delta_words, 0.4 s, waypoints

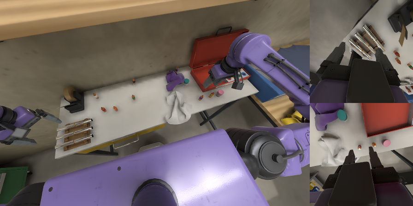R 277 408 325, -4 99 13, 97 0 26, 45. L -438 414 96, 1 100 0, 57 0 82, 94. Base. Head -15 62. Camera 535, 0 88 47, 100 0 0

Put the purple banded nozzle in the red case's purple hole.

R right 2 near 1 L right 1 up 1 away 1 B500500540 E500500
